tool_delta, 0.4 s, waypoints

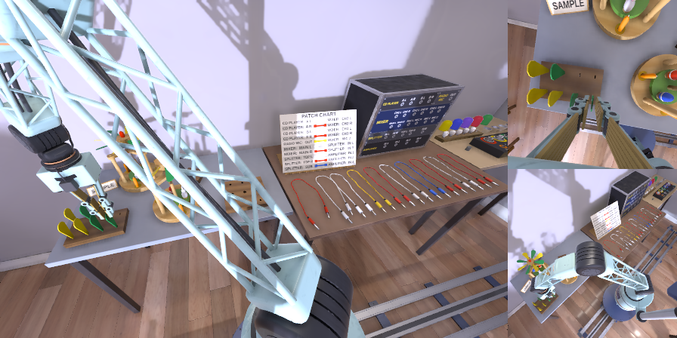R -566 605 471, 3 100 0, 95 -3 32, 16. Base. Camera 722, 0 64 77, 100 0 0

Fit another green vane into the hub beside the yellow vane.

R500500511500501499484 B500500500
